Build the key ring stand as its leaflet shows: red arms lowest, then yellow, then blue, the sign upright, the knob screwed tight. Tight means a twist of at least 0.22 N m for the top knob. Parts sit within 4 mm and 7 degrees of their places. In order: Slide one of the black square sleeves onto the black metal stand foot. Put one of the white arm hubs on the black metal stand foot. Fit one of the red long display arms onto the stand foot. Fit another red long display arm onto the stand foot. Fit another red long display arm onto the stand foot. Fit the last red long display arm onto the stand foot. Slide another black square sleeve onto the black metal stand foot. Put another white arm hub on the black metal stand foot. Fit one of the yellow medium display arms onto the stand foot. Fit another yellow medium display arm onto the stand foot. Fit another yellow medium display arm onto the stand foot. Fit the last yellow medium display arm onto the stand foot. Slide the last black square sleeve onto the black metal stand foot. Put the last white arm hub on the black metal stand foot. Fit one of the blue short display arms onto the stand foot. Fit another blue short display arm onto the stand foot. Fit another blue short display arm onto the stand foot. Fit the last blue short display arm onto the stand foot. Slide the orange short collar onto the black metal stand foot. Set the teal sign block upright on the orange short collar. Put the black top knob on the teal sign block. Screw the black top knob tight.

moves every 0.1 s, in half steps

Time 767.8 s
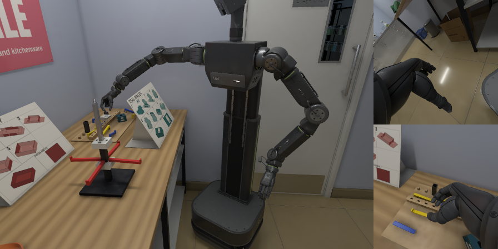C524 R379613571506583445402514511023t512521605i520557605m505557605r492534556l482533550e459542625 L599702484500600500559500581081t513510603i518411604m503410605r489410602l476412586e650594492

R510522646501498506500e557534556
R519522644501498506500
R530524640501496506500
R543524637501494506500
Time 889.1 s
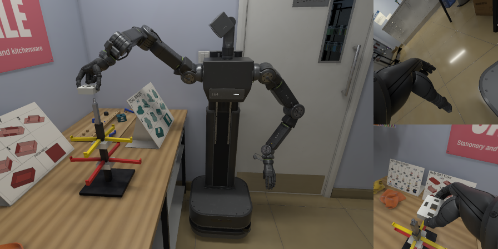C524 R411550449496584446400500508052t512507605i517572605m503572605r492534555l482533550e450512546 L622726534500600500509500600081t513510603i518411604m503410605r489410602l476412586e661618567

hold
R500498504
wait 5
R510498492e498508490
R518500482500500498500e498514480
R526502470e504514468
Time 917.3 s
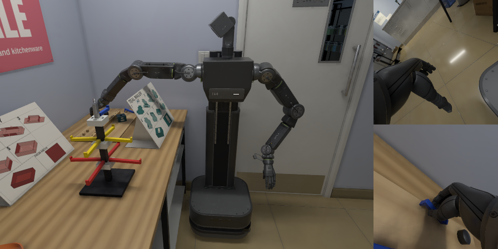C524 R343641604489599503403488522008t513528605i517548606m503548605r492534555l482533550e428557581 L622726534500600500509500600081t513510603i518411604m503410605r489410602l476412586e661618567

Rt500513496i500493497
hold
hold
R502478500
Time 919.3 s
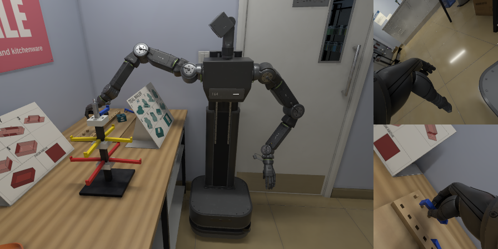C524 R362621549480598501405481475007t514528605i518548605m504548605r492534555l482533550e436535593 L622726534500600500509500600081t513510603i518411604m503410605r489410602l476412586e661618567

R580454386508468500500
R578442392510468498500
R574434400510468498500
R560424414512470496500
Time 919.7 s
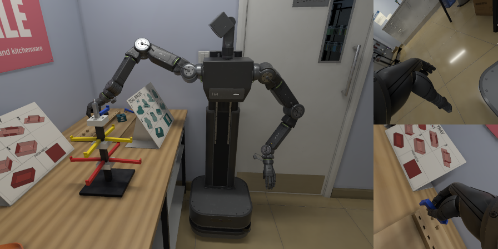C524 R373612532480598503411483458007t514528605i518548605m504548605r492534555l482533550e438528590 L622726534500600500509500600081t513510603i518411604m503410605r489410602l476412586e661618567

R544420428512470496500
R522418444510472496500
R504422456510474496500e534434446
R490432470508480496500
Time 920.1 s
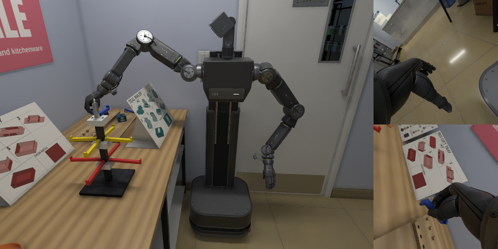C524 R376600524482598507418488444007t514528605i518548605m504548605r492534555l482533550e442518582 L622726534500600500509500600081t513510603i518411604m503410605r489410602l476412586e661618567

R486444478504484498500
R488462486502490500500
R492480494500494500500
hold
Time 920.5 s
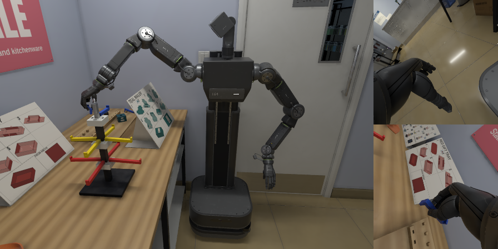C524 R374594521482598507421490439007t514528605i518548605m504548605r492534555l482533550e445513578 L622726534500600500509500600081t513510603i518411604m503410605r489410602l476412586e661618567

R500496500
hold
hold
hold
R502488502e502488496 L502490500e500490500
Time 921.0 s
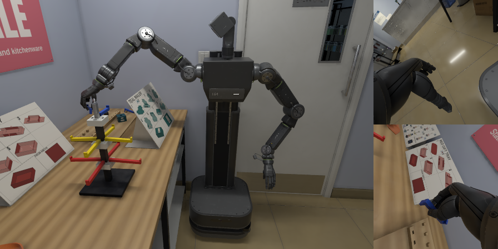C524 R374594521482598507421490439007t514528605i518548605m504548605r492534555l482533550e444513578 L622726534500600500509500600081t513510603i518411604m503410605r489410602l476412586e661618567

R502472502e502472496 L502474500e500474500
R502452502e502454496 L502454500e502456500
R502440500e502444500 L500442500e504444500
R502434500e502442502 L500436500e506438500
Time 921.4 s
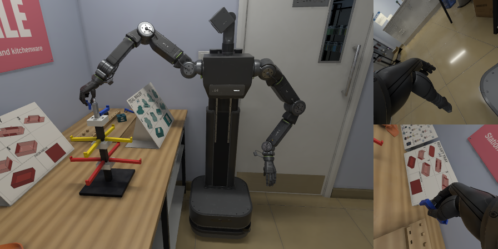C524 R374587521482598507421490439007t514528605i518548605m504548605r492534555l482533550e445508578 L622719534500600500509500600081t513510603i518411604m503410605r489410602l476412586e661612567

R502438500e500442502 L500440502e504440500
R502450502e498446498 L500452502e494448500
R502468502 L500470500
hold
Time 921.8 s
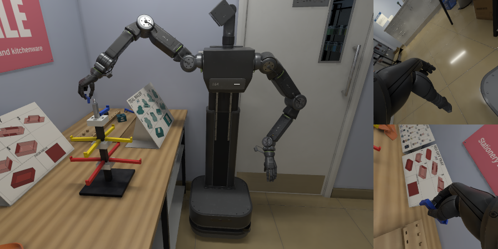C524 R374579521482598507421490439007t514528605i518548605m504548605r492534555l482533550e445499578 L621712534500600500509500600081t513510603i518411604m503410605r489410602l476412586e661604567

hold
hold
hold
hold
R510482504
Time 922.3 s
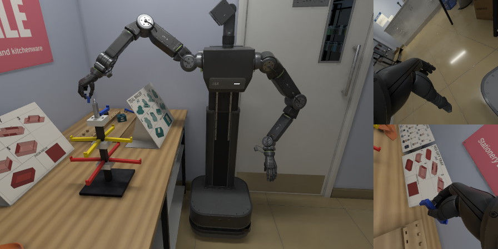C524 R374579521482598507421490439007t514528605i518548605m504548605r492534555l482533550e445498578 L621711534500600500509500600081t513510603i518411604m503410605r489410602l476412586e661603567

R520464508
R538448514
R554442522e536470554 L502500502
R564446526e534480574
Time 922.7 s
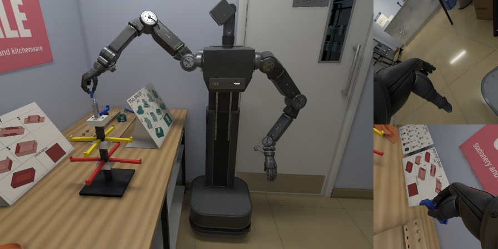C524 R380572523482598507421489439007t514528605i518548605m504548605r492534555l482533550e449494581 L622711534500600500509500600081t513510603i518411604m503410605r489410602l476412586e661603567

R568456530e528496584
R562470526e520506578
R550480522e514514566
R534490512e506512544
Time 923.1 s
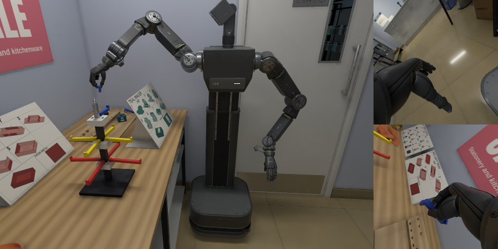C524 R389567527482598507421489439007t514528605i518548605m504548605r492534555l482533550e453494594 L622711534500600500509500600081t513510603i518411604m503410605r489410602l476412586e661603567

hold
R508498502
hold
hold
hold
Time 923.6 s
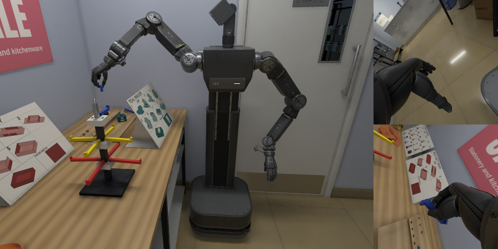C524 R391567528482598507421490439007t514528605i518548605m504548605r492534555l482533550e454495597 L622711534500600500509500600081t513510603i518411604m503410605r489410602l476412586e661603567

R504500494492504494500e490518514
R506504486482508486500e480536526
R506506480474512480500e476544528
R506508476468514478500
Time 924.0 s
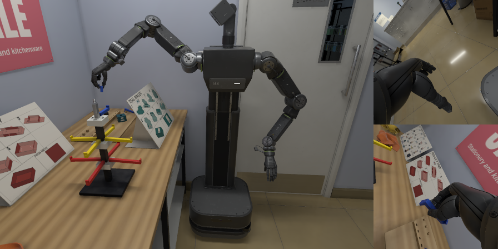C524 R392567525489599498418490444007t514528605i518548605m504548605r492534555l482533550e451499600 L622711534500600500509500600081t513510603i518411604m503410605r489410602l476412586e661603567

R508508474466516476500
R508506470462516474500
R508502468460516472500
R508500468460518470500
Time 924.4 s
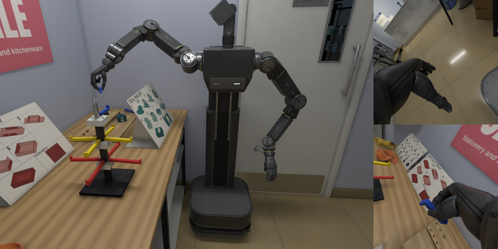C524 R393568520502597478412491453007t514528605i518548605m504548605r492534555l482533550e449504602 L622711534500600500509500600081t513510603i518411604m503410605r489410602l476412586e661603567

R506498468460518470500
R504496468460518470500
R504494466460518470500
R504494466462518470500
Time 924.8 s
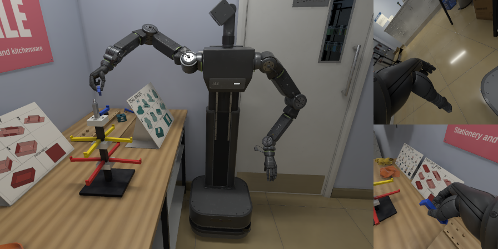C524 R394568514514589456407497464007t514528605i518548605m504548605r492534555l482533550e446510604 L622711534500600500509500600081t513510603i518411604m503410605r489410602l476412586e661603567

R502490466462518470500
R500488468462518470500
R498486468462518468500
R498484468462518468500
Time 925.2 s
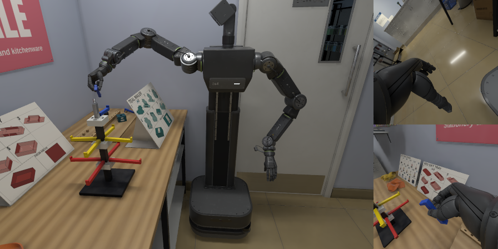C524 R394566508523574437404506473007t514528605i518548605m504548605r492534555l482533550e444514605 L622711534500600500509500600081t513510603i518411604m503410605r489410602l476412586e661603567

R496484470462518468500
R494484470462518468500
R494482470462518468500
R492480472462518468500
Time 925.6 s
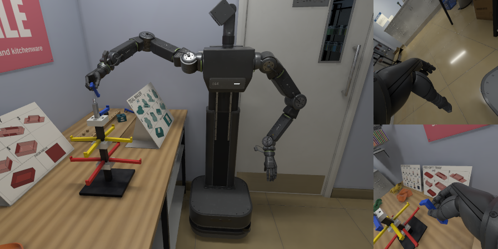C524 R393562502527554420404518480007t514528605i518548605m504548605r492534555l482533550e441519605 L622711534500600500509500600081t513510603i518411604m503410605r489410602l476412586e661603567

R490480472464520468500
R490478474464520468500
R488478476464518466500
R486478476464518466500
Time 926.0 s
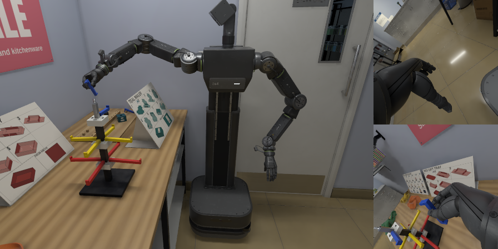C524 R390559498526532409407532485007t514528605i518548605m504548605r492534555l482533550e439522604 L622711534500600500509500600081t513510603i518411604m503410605r489410602l476412586e661603567

R484478478464518466500
R484480478464518466500
R484480480464518466500
R482478480464518466500
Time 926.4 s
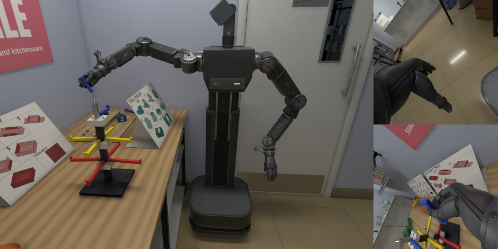C524 R387555494520508402412546486007t514528605i518548605m504548605r492534555l482533550e438526603 L622711534500600500509500600081t513510603i518411604m503410605r489410602l476412586e661603567

R480478482464518466500
R478480482466518464500
R478482484466518464500
R478482484466518464500
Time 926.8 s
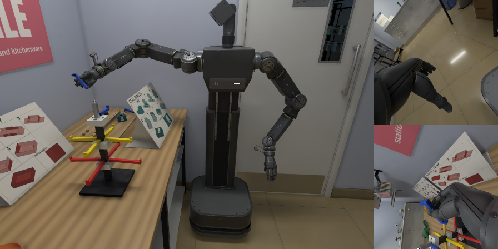C524 R383551491510486401421560484007t514528605i518548605m504548605r492534555l482533550e436529600 L622711534500600500509500600081t513510603i518411604m503410605r489410602l476412586e661603567

R478484486466518464500
R478484486466516464500
R476486486466516464500
R474486488466516462500
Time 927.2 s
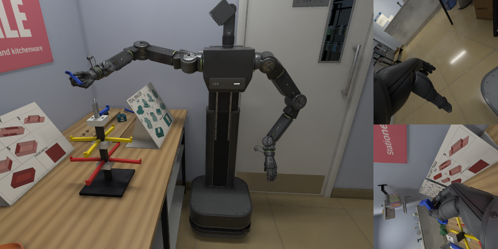C524 R379548489497467406433570478007t514528605i518548605m504548605r492534555l482533550e434531598 L622711534500600500509500600081t513510603i518411604m503410605r489410602l476412586e661603567

R476490488468518462500
R476490488468518462500
R476492488468518462500
R476494488468516462500
